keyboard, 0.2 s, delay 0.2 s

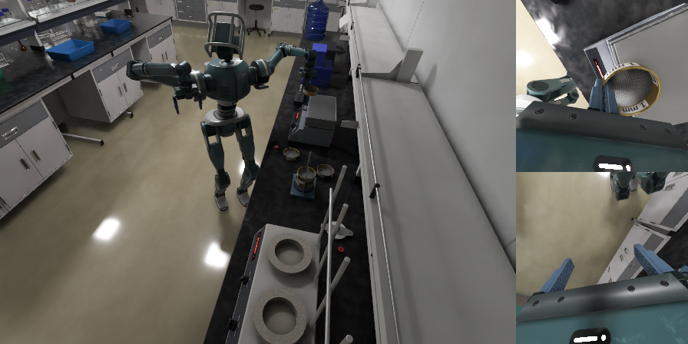R -330 728 1235, 0 100 0, 90 0 44, 110. L 351 801 1692, 1 100 0, 66 -1 -75, 2. Base. Camera 1070, 3 69 73, 100 -4 0

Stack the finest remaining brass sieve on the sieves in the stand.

L> x2 B 6 -4 -0.5
